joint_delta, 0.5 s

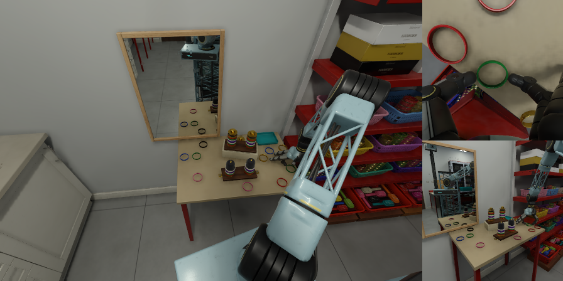R joints 56 57 7 95 -12 28 -73, 499 -537 13, 1 1 -100, 86 51 1, 57, tips 0 -41 165, 30 125 157, 0 39 168, -30 125 157. Torso joints 541. Base. Camera 16 175 955, 66 -24 -71, -34 -94 0

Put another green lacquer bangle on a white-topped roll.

R501502500500500497499491t500504495i500501500m500496495r500500500 B500500500
